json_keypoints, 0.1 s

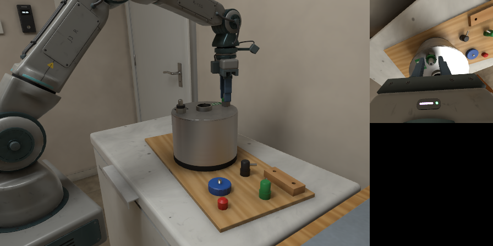R 647 -79 210, 0 0 -100, -60 -80 0, 35. Camera -22 -591 416, 65 69 -33, 72 -70 -4
{"arm": {"points": [646.8, -79.1, 330.1, 663.9, -56.8, 210.2, 630.5, -101.1, 210.0]}}

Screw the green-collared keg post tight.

{"arm": {"points": [646.9, -79.0, 330.0, 653.4, -70.7, 210.0, 641.1, -87.1, 210.0]}}
